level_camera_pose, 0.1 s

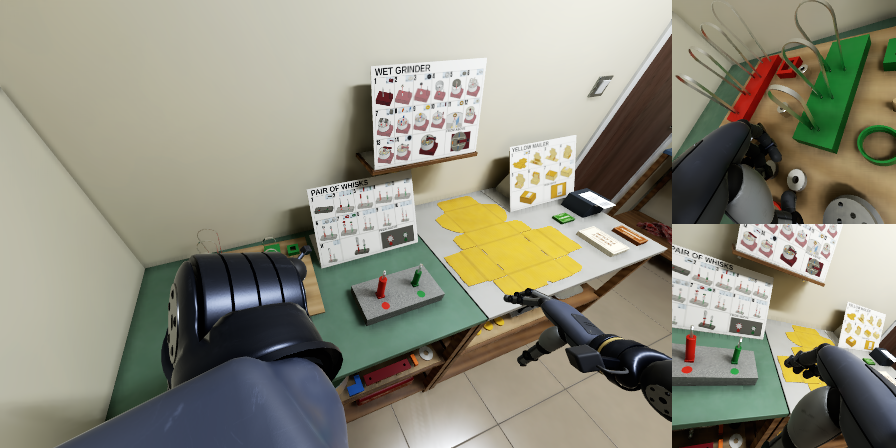R 361 491 240, -24 93 27, 19 -23 95, 96, tips 15 -12 123, 21 106 124, 4 106 125, -13 107 122, -28 104 102. L -201 734 474, 1 100 0, 91 -1 -41, 21, tips 16 -21 107, 17 -72 107, 6 -44 75, -10 -40 66, -21 -39 60. Base. Head 61 42. Camera 770, 0 67 75, 100 0 0
R590623310476593527519477595096t500500500i500500500m500500500r500500500l500500500 L450684368501600500591499459021t500500500i500500500m500500500r500500500l500500500 B500500500 E500500

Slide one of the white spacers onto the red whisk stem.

L450685369501600500591499459022
